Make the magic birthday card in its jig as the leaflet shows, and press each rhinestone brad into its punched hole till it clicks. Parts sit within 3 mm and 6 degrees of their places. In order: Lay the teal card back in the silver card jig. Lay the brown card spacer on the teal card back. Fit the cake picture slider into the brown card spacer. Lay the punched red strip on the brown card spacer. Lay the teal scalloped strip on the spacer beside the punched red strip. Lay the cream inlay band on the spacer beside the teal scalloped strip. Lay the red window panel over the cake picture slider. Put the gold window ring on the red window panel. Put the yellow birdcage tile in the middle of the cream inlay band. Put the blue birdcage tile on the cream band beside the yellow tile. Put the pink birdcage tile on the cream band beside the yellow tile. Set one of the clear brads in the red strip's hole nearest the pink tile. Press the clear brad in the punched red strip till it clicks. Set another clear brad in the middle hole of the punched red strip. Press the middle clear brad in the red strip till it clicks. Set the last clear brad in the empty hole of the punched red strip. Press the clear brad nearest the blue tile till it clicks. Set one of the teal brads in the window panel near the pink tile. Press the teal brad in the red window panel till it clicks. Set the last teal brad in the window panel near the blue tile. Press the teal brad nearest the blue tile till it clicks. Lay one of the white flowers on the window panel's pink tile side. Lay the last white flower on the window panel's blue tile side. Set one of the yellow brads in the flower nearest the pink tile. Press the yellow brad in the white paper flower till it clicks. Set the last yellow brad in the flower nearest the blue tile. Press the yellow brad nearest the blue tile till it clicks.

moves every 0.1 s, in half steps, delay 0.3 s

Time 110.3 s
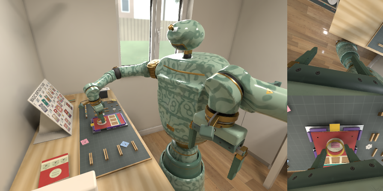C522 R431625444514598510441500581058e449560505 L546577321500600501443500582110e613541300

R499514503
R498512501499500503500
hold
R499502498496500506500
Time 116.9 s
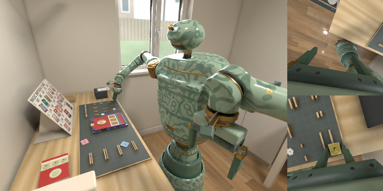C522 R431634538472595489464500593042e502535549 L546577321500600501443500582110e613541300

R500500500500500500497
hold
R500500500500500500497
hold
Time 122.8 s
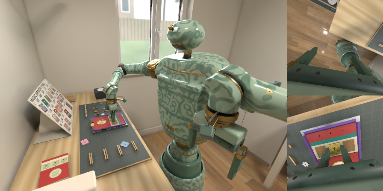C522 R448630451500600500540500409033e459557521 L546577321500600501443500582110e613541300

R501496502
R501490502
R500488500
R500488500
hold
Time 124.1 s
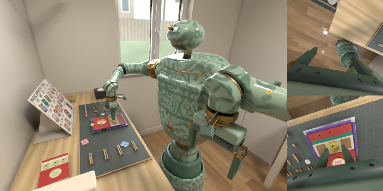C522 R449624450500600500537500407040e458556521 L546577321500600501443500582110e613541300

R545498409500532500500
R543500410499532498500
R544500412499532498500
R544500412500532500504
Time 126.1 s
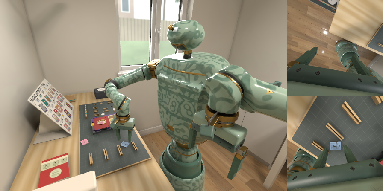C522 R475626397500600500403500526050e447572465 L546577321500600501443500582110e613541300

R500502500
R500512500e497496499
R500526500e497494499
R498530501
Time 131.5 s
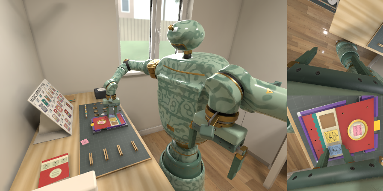C522 R444629461499599489409494459039e467550532 L546577321500600501443500582110e613541300

R500502500511500499500
hold
hold
R502500499
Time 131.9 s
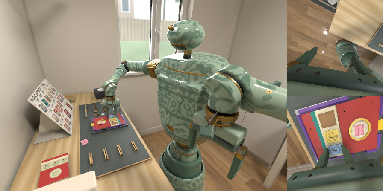C522 R444630461500600499409499459039e464552529 L546577321500600501443500582110e613541300

hold
R502500499500500500510
R500500500500500500507
hold
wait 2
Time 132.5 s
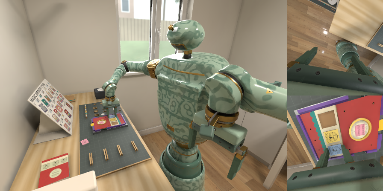C522 R444630461500600500409500459049e463552528 L546577321500600501443500582110e613541300

R500496500
R500492500
R501488502
R501488502
hold
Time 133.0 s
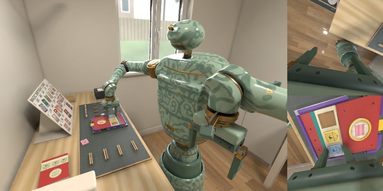C522 R444629461500600499409500459046e463552528 L546577321500600501443500582110e613541300

hold
hold
R499482494500508500500
R494466483500516500500
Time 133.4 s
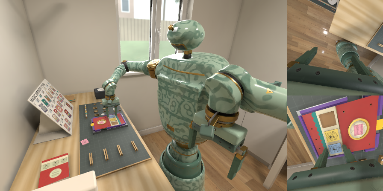C522 R444628461500600499409500459046e464551528 L546577321500600501443500582110e613541300

R484472463500526500500
R478488446500534500500
R471496436500538500500
R470498434500540500500
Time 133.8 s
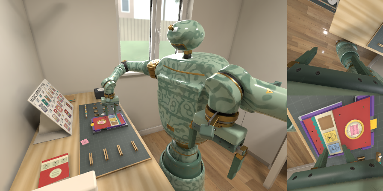C522 R443623459500600499406500466046e463551528 L546577321500600501443500582110e613541300

R473500435500540500500e461512439
R473500435500540500500
R472498433500538500500
R472498433498538501503
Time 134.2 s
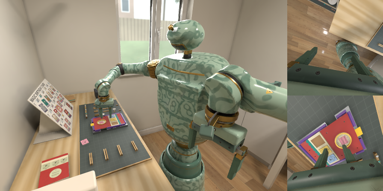C522 R437623446500600500400500494046e455555517 L546577321500600501443500582110e613541300

R471498436499538503500
R471500436501540502500
R473498435500540500500
R472498433498538501500
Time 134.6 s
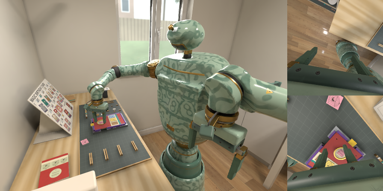C522 R431623432500600500403500522049e448558504 L546577321500600501443500582110e613541300

R471498436498538501500
R471500436498538501500
R474504437501540502500
R475508439501538502500
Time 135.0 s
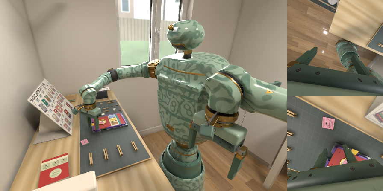C522 R425623418500600500413500549049e445560490 L546577321500600501443500582110e613541300

R478516451499532503500
R483520466498524501500
R492514484498514501500
hold
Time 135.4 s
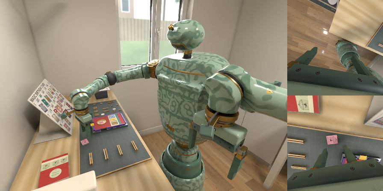C522 R420624405500600500430500571049e443563475 L546577321500600501443500582110e613541300

hold
R501500502
R500502500
R500514500
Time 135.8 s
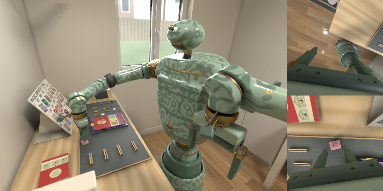C522 R418626401500600499437500577049e444565470 L546577321500600501443500582110e613541300

R500526500501500502500
R501532502
R500528500
R500520500
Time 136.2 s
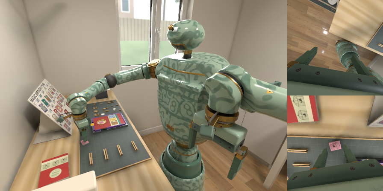C522 R418628401500600499436500577049e444565469 L546577321500600501443500582110e613541300

R501510502
hold
R500500500
hold
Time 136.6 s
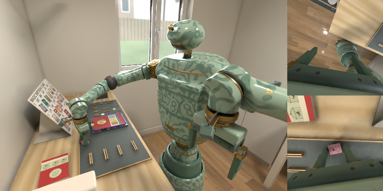C522 R418634401499600500437500577049e445568469 L546577321500600501443500582110e613541300

R502500499500500500497
hold
hold
R501498502500500500497
hold
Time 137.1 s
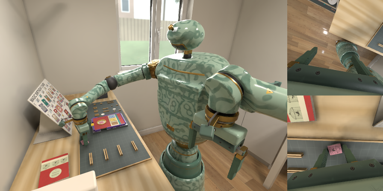C522 R418634401499600500437500577046e445568469 L546577321500600501443500582110e613541300

R500498500500500500497
hold
R500500500500500500497
hold
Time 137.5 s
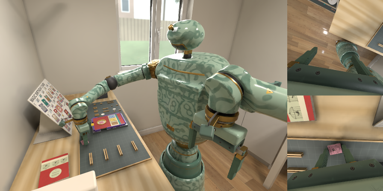C522 R418634401499600500437500577040e445568469 L546577321500600501443500582110e613541300

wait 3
R504480503500498500500
R508462507500496500500
R517446521500488500500
R527444533503480501500
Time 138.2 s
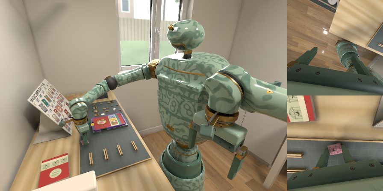C522 R418634401499600500437500577040e445568468 L546577321500600501443500582110e613541300

R533462540503472501500
R535486541504466500500
R535498541504462500500
R533500540504462500500
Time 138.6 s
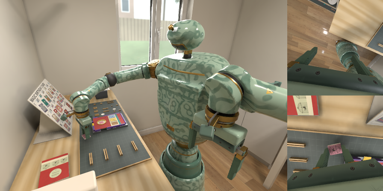C522 R421624405498600500430499572040e443563474 L546577321500600501443499582110e613541300

R533500540504462500500
R534500539504462500500
R535500541505462502500
R535498541505462502500
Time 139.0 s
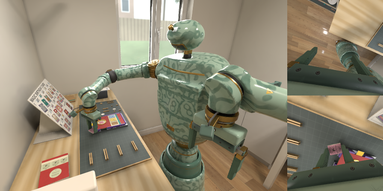C522 R428623413497600502414497551040e443560483 L546577321500600501443499582110e613541300

R534498539504462500500
R534500539504462500500
R533500542504464500500
R533500540504464500500
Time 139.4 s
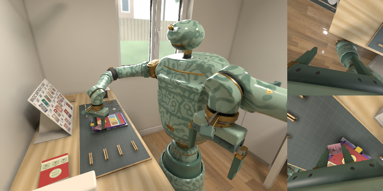C522 R435623422495600504403494525040e444558491 L546577321500600501443499582110e613541300

R534500539504462500500
R534500539504462500500
R534500539504462500500
R532502538504464500500
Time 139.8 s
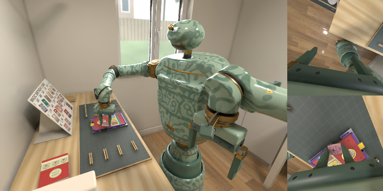C522 R442623430493600506400493498040e446556499 L546577321500600501443499582110e613541300

R527508533504468500500
R521514525504474500500
R512510512503484501500
R504504505
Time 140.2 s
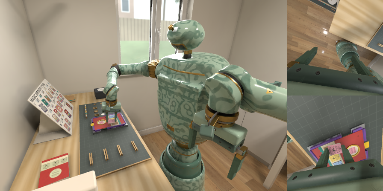C522 R449623438490599506405493471040e449554506 L546577321500600501443499582110e613541300

hold
hold
R501506502
R501512502
